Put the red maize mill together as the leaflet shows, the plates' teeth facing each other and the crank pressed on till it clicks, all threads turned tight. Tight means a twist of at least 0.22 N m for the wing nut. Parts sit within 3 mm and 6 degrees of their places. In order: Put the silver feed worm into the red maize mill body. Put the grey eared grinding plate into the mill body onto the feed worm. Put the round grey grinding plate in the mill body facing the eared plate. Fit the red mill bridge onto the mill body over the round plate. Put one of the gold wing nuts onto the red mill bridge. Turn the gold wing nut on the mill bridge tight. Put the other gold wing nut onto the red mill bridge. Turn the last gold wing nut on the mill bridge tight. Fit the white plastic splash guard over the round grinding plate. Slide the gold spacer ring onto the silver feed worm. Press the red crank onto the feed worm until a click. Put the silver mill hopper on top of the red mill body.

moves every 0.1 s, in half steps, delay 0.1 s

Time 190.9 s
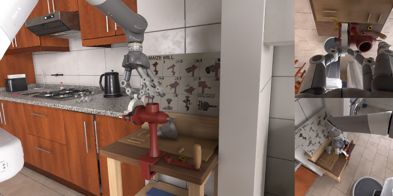C510 R485534457497599484584494446012t500483675i530608670m500518677r470595676e432436392

R502518501
R500514500500500500500
R498508499
R501504498
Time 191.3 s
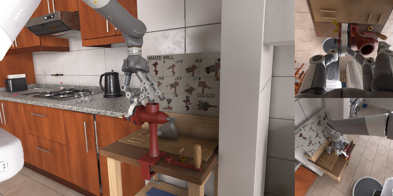C510 R485538457498599484584492447012t500483675i530608670m500518677r470595676e433437392

R500502500
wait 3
R500500500t500521491m500465482r500499500
Rt500507497m500487495
Rt500499500m500501500r500501500
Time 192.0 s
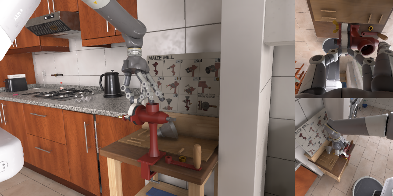C510 R485538457498599484584493446012t500483675i530608670m500518677r470595676e433437392

Rt500498500m500502500r500501500
Rt500497500m500503500
Rt500496500m500503500
hold
Rt500496500i500503498m500501500r500505497
